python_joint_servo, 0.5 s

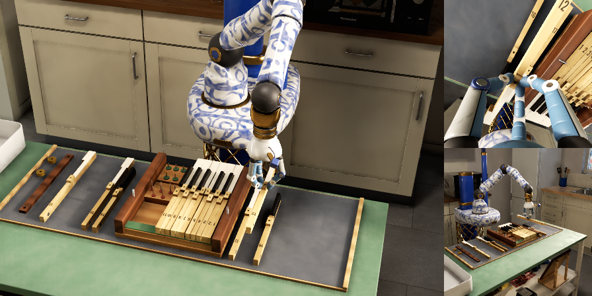R joints -65 42 -52 101 41 53 87, 493 224 135, 7 3 -100, -1 -100 -3, 6, tips 0 -15 146, 6 7 143, -5 7 143. Torso joints 520. Base. Camera 1909 507 1197, -80 -23 -55, -27 96 1
arm.servo_j([-1.131, 0.726, -0.908, 1.760, 0.709, 0.933, 1.526])
arm.gripper.move(0.006)
arm.move_thumb(0.000, -0.015, 0.146)
arm.move_index(0.006, 0.007, 0.143)
arm.move_middle(-0.005, 0.007, 0.143)
torso.move(0.520)
base.move(0.000, 0.000, 0.000)

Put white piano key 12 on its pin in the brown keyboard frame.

arm.servo_j([-0.949, 0.584, -0.922, 1.983, 0.696, 0.791, 1.223])
arm.gripper.move(0.015)
arm.move_thumb(0.000, 0.009, 0.132)
arm.move_index(-0.016, -0.009, 0.125)
arm.move_middle(0.017, -0.010, 0.124)
